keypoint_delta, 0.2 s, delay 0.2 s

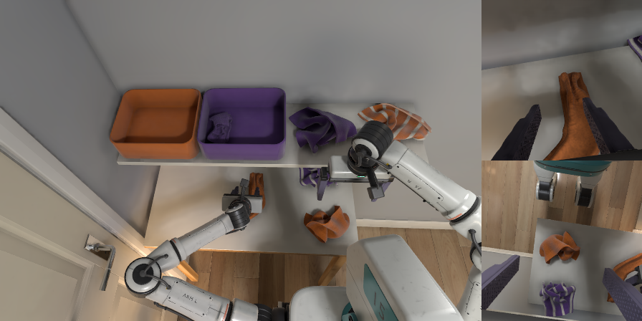R 213 809 363, 0 100 0, -100 0 6, 128. L -69 1087 520, 6 74 67, 100 0 -9, 64. Base. Camera 1923, -7 86 51, 100 8 0

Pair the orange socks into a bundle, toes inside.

R500500500500500500500500500 L471483449497510490496509488 B500500500
